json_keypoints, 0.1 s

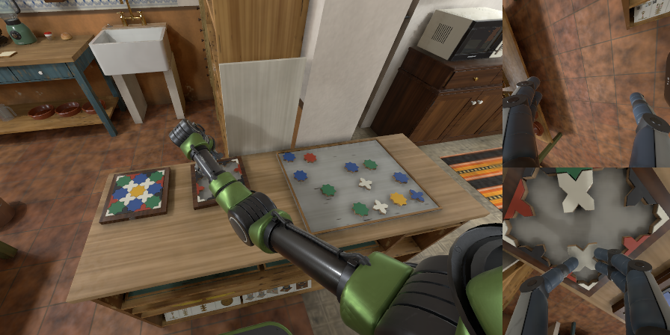R 719 30 858, -1 1 -100, -73 69 2, 23, tips 0 -20 145, 12 20 146, -12 20 146. L 166 492 650, 13 42 -90, -27 -85 -44, 126, tips 0 75 145, 12 -74 147, -12 -74 146. Base. Head -12 47. Camera 111 -15 1499, 66 -14 -73, -21 -98 0
{"right": {"points": [720.2, 29.2, 978.5, 734.2, 15.8, 858.1, 703.2, 45.1, 858.8], "thumb": [0.0, -20.2, 144.9], "index": [11.5, 19.6, 146.4], "middle": [-11.5, 19.8, 146.5]}, "left": {"points": [149.7, 441.8, 757.5, 145.8, 429.7, 617.6, 185.8, 554.6, 682.0], "thumb": [0.0, 75.0, 145.1], "index": [11.5, -74.1, 146.8], "middle": [-11.5, -73.8, 146.5]}, "base": [0.0, 0.0, 0.000], "head": [-0.210, 0.822]}

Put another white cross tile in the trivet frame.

{"right": {"points": [720.2, 29.9, 967.3, 728.8, 21.5, 847.1, 708.5, 40.7, 847.5], "thumb": [0.0, -10.0, 141.0], "index": [11.5, 11.7, 143.6], "middle": [-11.5, 11.8, 144.5]}, "left": {"points": [149.8, 441.6, 757.4, 145.9, 429.7, 617.5, 185.9, 554.5, 682.0], "thumb": [0.0, 75.2, 145.0], "index": [11.5, -73.9, 146.1], "middle": [-11.5, -73.9, 146.2]}}
